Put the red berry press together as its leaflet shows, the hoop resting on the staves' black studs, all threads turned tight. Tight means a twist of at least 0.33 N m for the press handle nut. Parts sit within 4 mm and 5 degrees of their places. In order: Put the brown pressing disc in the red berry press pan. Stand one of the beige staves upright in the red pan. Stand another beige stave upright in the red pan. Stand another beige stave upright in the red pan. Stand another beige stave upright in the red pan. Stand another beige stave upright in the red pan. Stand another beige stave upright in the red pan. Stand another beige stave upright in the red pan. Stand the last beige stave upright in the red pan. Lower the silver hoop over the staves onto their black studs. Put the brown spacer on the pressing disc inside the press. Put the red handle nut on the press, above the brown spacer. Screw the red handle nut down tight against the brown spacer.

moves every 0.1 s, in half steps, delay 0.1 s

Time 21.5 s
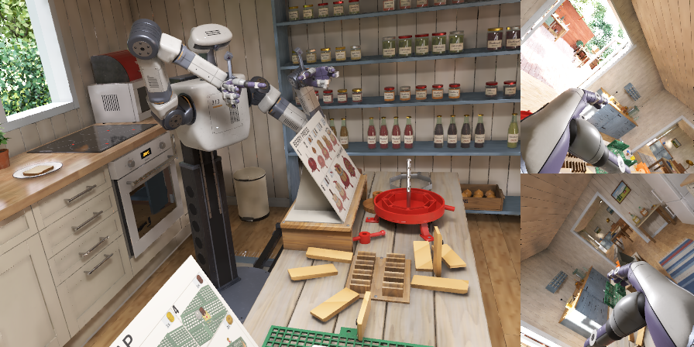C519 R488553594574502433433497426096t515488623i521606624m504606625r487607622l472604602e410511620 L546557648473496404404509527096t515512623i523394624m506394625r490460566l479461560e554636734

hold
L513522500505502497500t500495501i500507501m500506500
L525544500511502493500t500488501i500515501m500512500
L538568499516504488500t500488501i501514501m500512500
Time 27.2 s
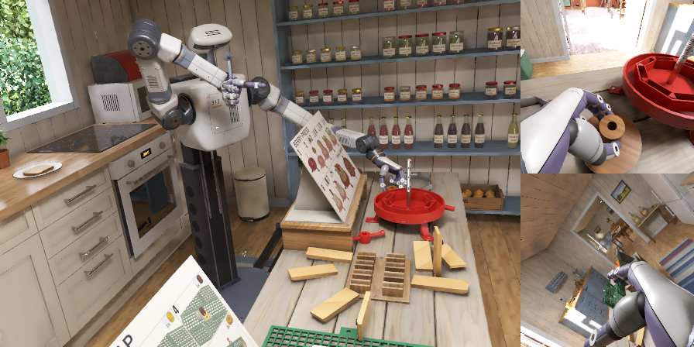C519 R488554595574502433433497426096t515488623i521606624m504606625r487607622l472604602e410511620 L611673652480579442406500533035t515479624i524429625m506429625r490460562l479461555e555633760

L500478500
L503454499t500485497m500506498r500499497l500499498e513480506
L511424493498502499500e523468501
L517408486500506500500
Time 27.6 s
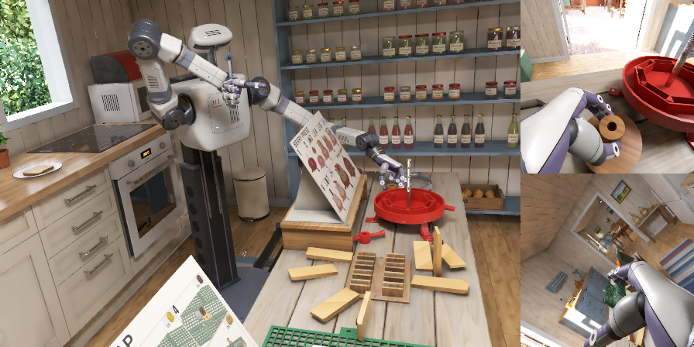C519 R488554594574502433433497426096t515488623i521606624m504606625r487607622l472604602e410511620 L611669651479579442406500533035t515479624i524429625m506429625r491460559l479460553e556632760

L526400477500512500500t502485497i499507499r499499499l500499499
L537400470500516500500
L541404465500518500500
L543404463500518500500r500499499l500499499
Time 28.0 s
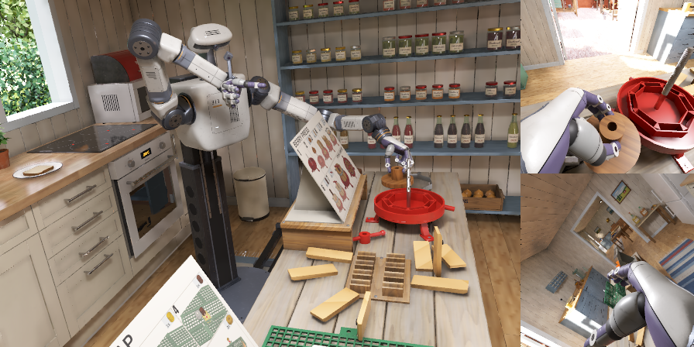C519 R488554595574502433433497426096t515488623i521606624m504606625r487607622l472604602e410511620 L616649647475579444408500540035t514479624i524429625m506429625r490459557l478459552e563624755

L541406463500516500500
L541404463500516500500
L536408459501516498500
L533406454499514497500
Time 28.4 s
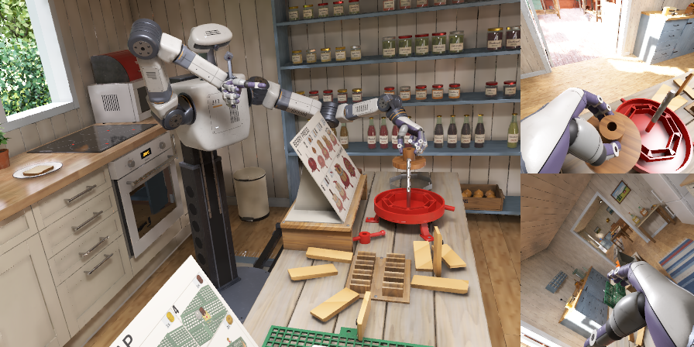C519 R488554595574502433433497426096t515488623i521606624m504606625r487607622l472604602e410511620 L625630640468579447414499551035t514479624i524429626m506429625r490458556l478458551e569614740

L523408447498510499500
L511412440500504500500
L486430431500492500500
L461450425501482498500
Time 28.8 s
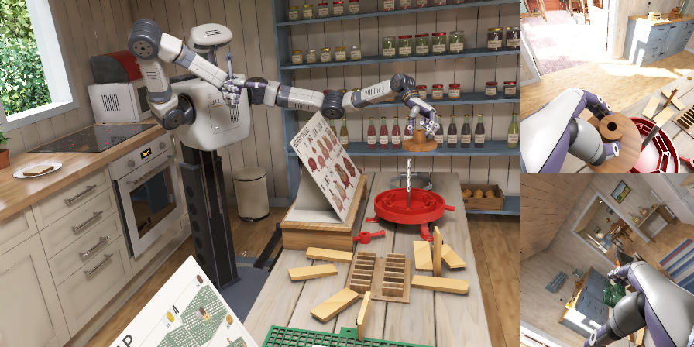C519 R488554594574502433433497426096t515488623i521606624m504606625r487607622l472604602e410510620 L630611629464578450418500558035t514479624i524429626m506429625r490458556l478458551e571599722

L438480424501474498500
L430498430500468500500e491520489
L435512442500472500500
L449516456498478499500t503485497i499508498r500499499
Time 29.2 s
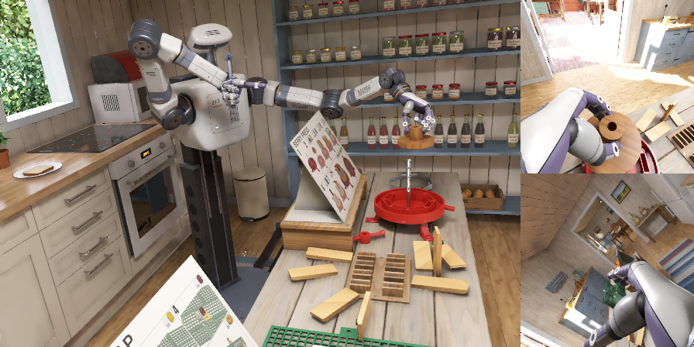C519 R488554594574502433433497426096t515488623i521606624m504606625r487607622l472604602e410511620 L619605613473579445410500543035t514479624i524429626m506429625r490458556l478458551e569599716

L468528475497486501500
L483536486499494502500
L497526497
hold
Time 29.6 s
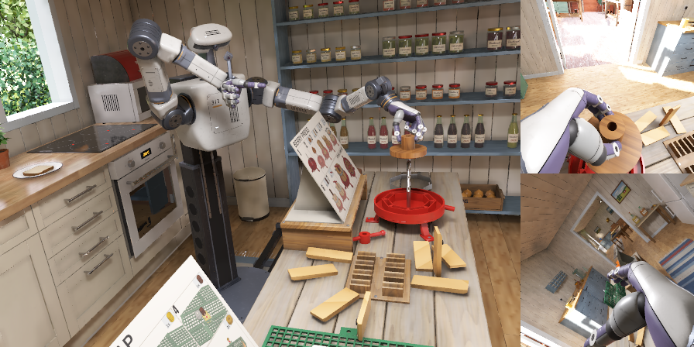C519 R488554594574502433433497426096t515488623i521606624m504606625r487607622l472604602e410511620 L612611606480579442406500533035t515479624i524429625m506429625r490457556l478458551e567603714

hold
hold
hold
hold
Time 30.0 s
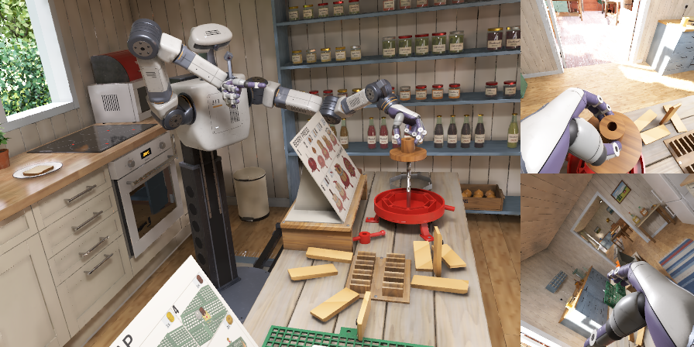C519 R488554594574502433433497426096t515488623i521606624m504606625r487607622l472604602e410511620 L612612606479579442406500533035t515479624i524429625m506429625r490457556l478458551e567604714

L502500501
L504502501503500499500
L504506499504500499500
L503508499
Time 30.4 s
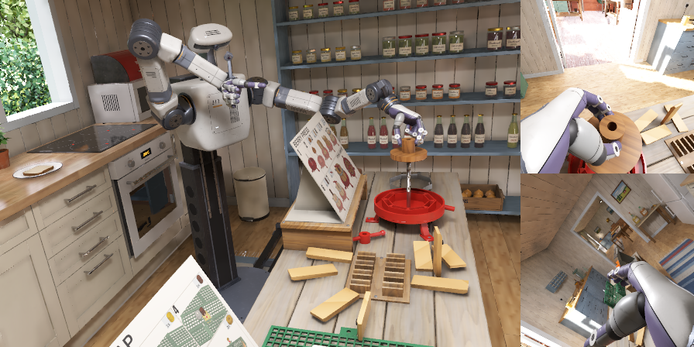C519 R488554595574502433433497426096t515488623i521606624m504606625r487607622l472604602e410511620 L612612606480579443406500533035t515479624i524429625m506429625r490457556l478458551e567604714

L500508500
L498510499
L499510502
L499510502
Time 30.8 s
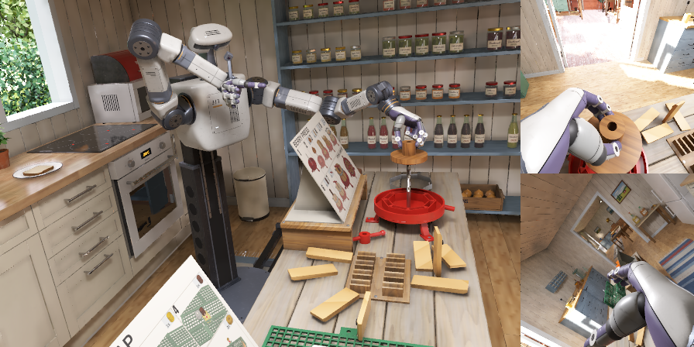C519 R488554594574502433433497426096t515488623i521606624m504606625r487607622l472604602e410511620 L613614606480580443406499533035t515479624i524429625m506429625r490457556l478458551e567604714

L500506500
hold
hold
hold
L499512502
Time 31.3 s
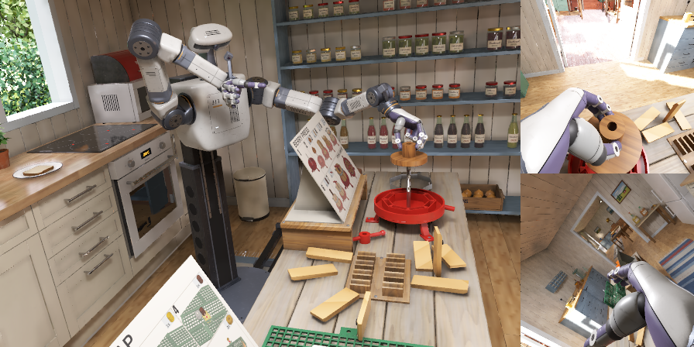C519 R488554594574502433433497426096t515488623i521606624m504606625r487607622l472604602e410511620 L613616606480580443406499533035t515479624i524429625m506429625r490457556l478458551e566605714

L499524502
L500534500
L500538500
L500552500
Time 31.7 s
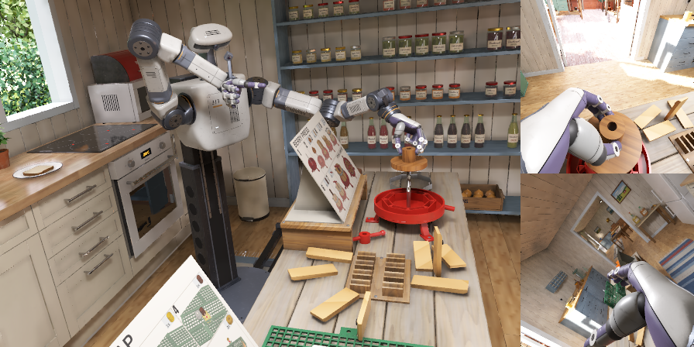C519 R488554594574502433433497426096t515488623i521606624m504606625r487607622l472604602e410511620 L613621606480580443406499533035t515479624i524429625m506429625r490457556l478458551e566607714

L500564500
L500572500
L499574502e491528508
L499574502e491526508
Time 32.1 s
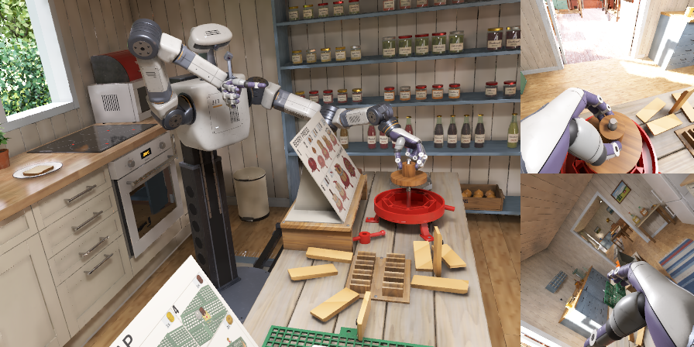C519 R488554594574502433433497426096t515488623i521606624m504606625r487607622l472604602e410511620 L613635606480580444406499533035t516479624i524429625m506429625r490457556l478458551e564613715

L499572502e489526503
L498564499e488522498
L500552500t500485497
L500542500
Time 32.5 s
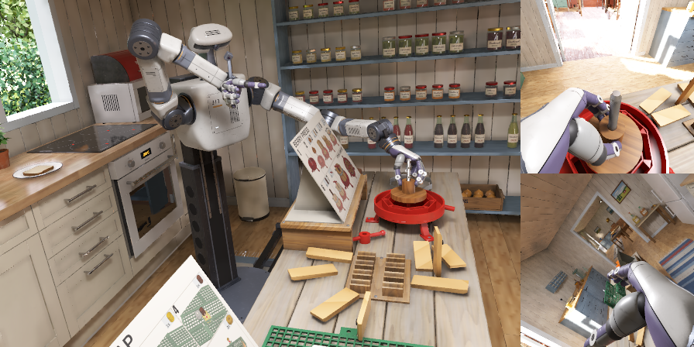C519 R488554594574502433433497426096t515488623i521606624m504606625r487607622l472604602e410511620 L612649606480580443406499533035t516479624i524429625m506429625r490457556l478458551e562618716

L499538502
L500528500
L500516500
L500506500
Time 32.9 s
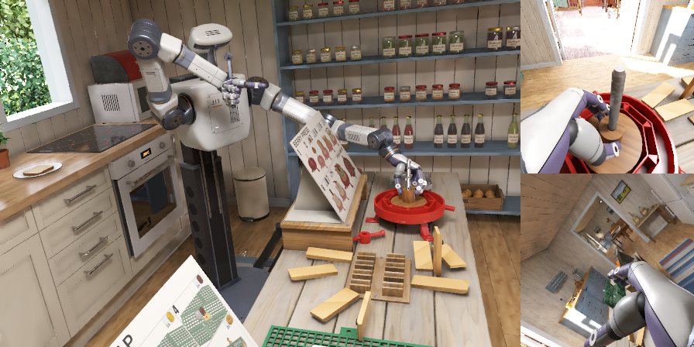C519 R488554594574502433433497426096t515488623i521606624m504606625r487607622l472604602e410511620 L613657606480580443406499533035t514479624i524429625m506429625r490457556l478458551e560621715

L499502502
hold
hold
Lt502489498i499506499m500504499
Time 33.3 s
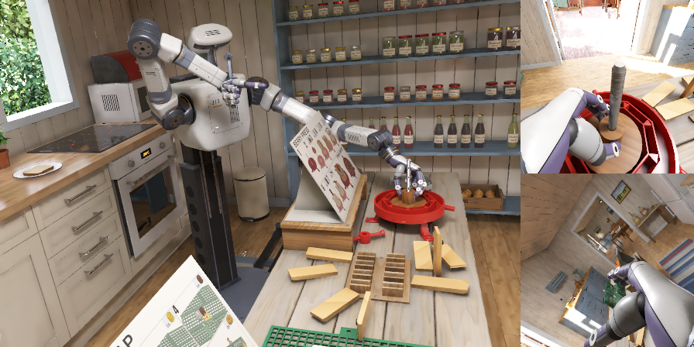C519 R488554594574502433433497426096t515488623i521606624m504606625r487607622l472604602e410511620 L612657606480580443406499533035t514479624i524429625m506429625r490457556l478458551e560621715

Lt501496500i500502500m500502500
Lt500501500i500499500m500499500
Lt500503500i500497500m500497500
Lt500505500i500495500m500495500
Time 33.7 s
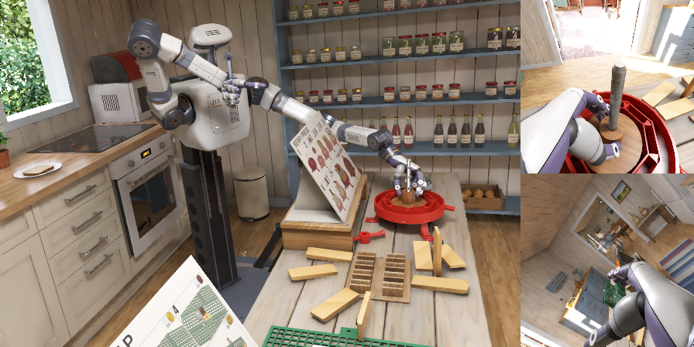C519 R488554594574502433433497426096t515488623i521606624m504606625r487607622l472604602e410511620 L613657606480580443406499533038t514481624i524428626m506428625r490457556l478458551e560621715

L500500500t500508500i500492500m500491500r500502504l500502504
Lt500505500m500493500r500501503l500501503
Lr500502507l501502506
Lt501500500r500501504l500500503
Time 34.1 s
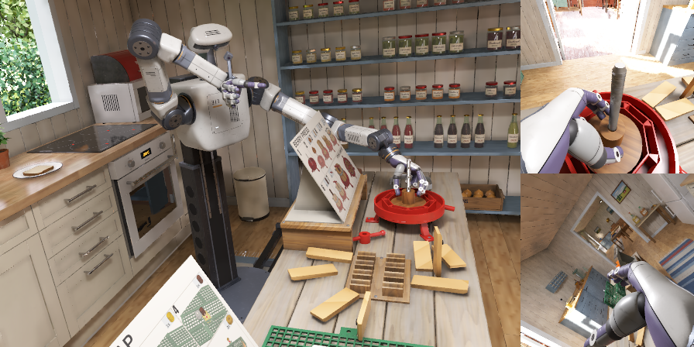C519 R488554595574502433433497426096t515488623i521606624m504606625r487607622l472604602e410511620 L613657606480580443406499533052t514487624i524420626m507420625r490458559l478459554e560621715

Ll500500503
L501498503r500500502l500500502
L506480514
L510460528r500500502
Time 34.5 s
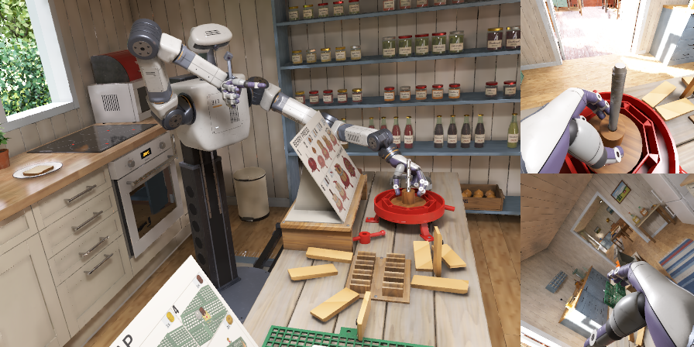C519 R488554594574502433433497426096t515488623i521606624m504606625r487607622l472604602e410511620 L613657607480580443406499533053t515487624i524420626m507419625r490459563l478460558e560621715

L513444538r500500502l501500501
L514436542
L513424538500502500500l500501501
L511418533498506499500r500500501l500501501e525468533
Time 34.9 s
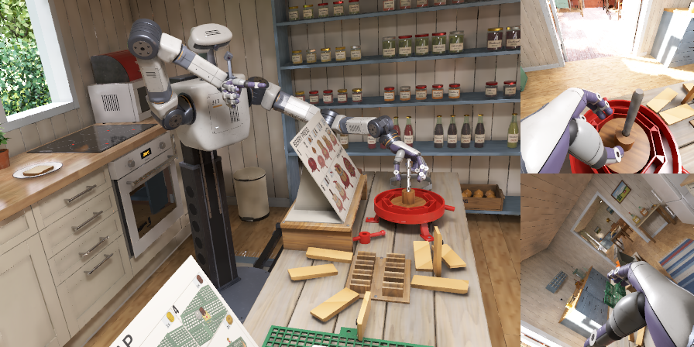C519 R488554595574502433433497426096t515488623i521606624m504606625r487607622l472604602e410511620 L615645615480580443406500533053t515487624i524420626m507419625r490459565l479460559e563619723

L505432550494518498500
L502456574492530499500
L502482593489538503500
L501494597486538504500
